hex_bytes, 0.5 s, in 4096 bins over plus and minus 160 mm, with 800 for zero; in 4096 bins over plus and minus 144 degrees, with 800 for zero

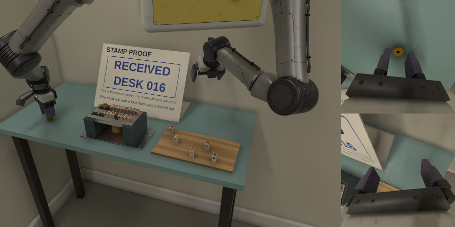R 140 461 1061, -11 82 56, 98 0 19, 94. L -529 630 1061, 0 100 0, -69 0 72, 36. Base. Camera 1422, 0 52 86, 100 0 0

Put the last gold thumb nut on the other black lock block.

8008008008008008000007F980B90F7FC8037749DF800800800
